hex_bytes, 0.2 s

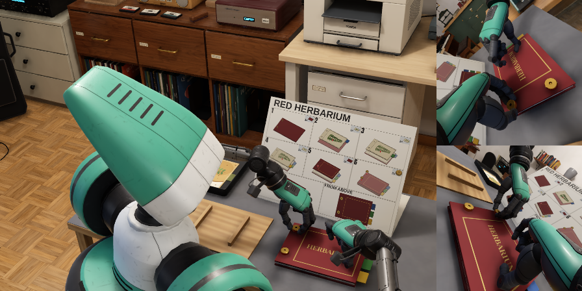R 231 1102 1120, -12 94 32, -34 -34 88, 33, tips 16 12 109, 16 78 108, 6 44 75, -10 40 66, -22 39 60. L 135 1097 1209, -1 100 1, -93 -1 37, 14, tips 16 -33 123, 24 -62 125, 6 -62 124, -9 -40 58, -21 -39 53. Base. Camera 1131, -4 56 83, 100 7 0

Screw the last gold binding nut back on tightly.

80080080080080080099A8008008008008008008008008008008008008008008007FB7F57F680480DC06FFF800800800800800800800800800800800800800800800800800800
